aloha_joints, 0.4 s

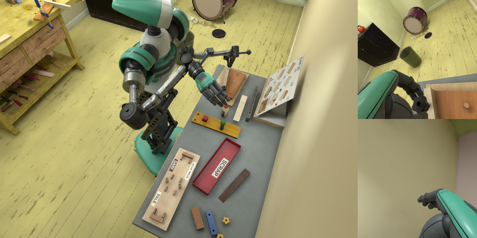R joints 83 66 -56 133 -163 104 -79, 479 -297 610, 81 -14 -57, 32 -71 63, 96, tips 15 -12 123, 21 106 124, 4 106 125, -13 107 122, -28 104 102. L joints 5 15 14 101 -25 -115 92, 342 471 126, 1 0 -100, 48 -88 1, 28, tips 15 -25 125, 24 -68 126, 6 -68 125, -10 -42 56, -22 -41 51. Torso joints 452. Base. Camera 593 -984 1375, -25 54 -81, 91 42 0
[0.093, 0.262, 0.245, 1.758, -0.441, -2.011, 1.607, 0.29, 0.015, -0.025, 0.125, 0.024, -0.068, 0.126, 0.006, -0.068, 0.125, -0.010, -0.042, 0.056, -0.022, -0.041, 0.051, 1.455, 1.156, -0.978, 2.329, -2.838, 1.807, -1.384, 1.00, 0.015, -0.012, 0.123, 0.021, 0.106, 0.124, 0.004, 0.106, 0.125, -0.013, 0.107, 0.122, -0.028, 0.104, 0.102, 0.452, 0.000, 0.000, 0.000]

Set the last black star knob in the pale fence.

[0.168, 0.145, 0.361, 1.646, -0.597, -1.997, 1.669, 0.14, 0.016, -0.036, 0.122, 0.023, -0.062, 0.124, 0.006, -0.062, 0.123, -0.010, -0.042, 0.056, -0.021, -0.041, 0.051, 1.457, 1.156, -0.978, 2.329, -2.837, 1.807, -1.385, 1.00, 0.015, -0.012, 0.123, 0.021, 0.106, 0.124, 0.004, 0.106, 0.125, -0.013, 0.107, 0.122, -0.028, 0.104, 0.102, 0.452, 0.000, 0.000, 0.000]
